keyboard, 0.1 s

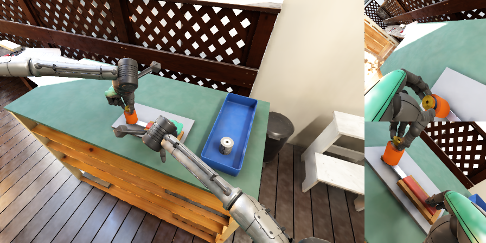R -58 494 353, 0 100 2, 8 -2 100, 96, tips 15 -12 123, 21 106 124, 4 106 125, -13 107 122, -28 104 102. L -204 443 481, -1 100 0, 70 1 -72, 23, tips 15 -27 124, 24 -65 126, 6 -64 126, -10 -40 66, -21 -39 59. Base. Camera 541, -1 74 68, 100 1 0

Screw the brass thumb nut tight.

L> x17 thumb 1 -13 -5 index -1 6 -2 middle -1 6 -3 ring 0 0 -2 little 0 0 -2
